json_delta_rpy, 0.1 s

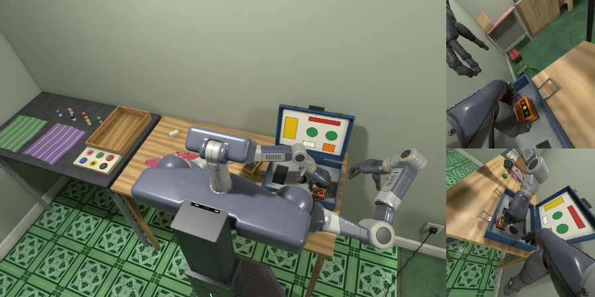R 450 -448 153, 0 0 -100, 28 96 0, 96, tips 15 -12 123, 21 106 124, 4 106 125, -13 107 122, -28 104 102. L 417 -279 54, -1 0 -100, -1 100 0, 30, tips 15 -16 124, 15 -77 125, 6 -45 63, -10 -43 56, -22 -42 51. Base. Camera -428 -274 1250, 59 32 -74, 37 -92 -10

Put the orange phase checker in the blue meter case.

{"left": {"position": {"x": 0.1, "y": -1.0, "z": -0.1}, "grip": 0.15}}
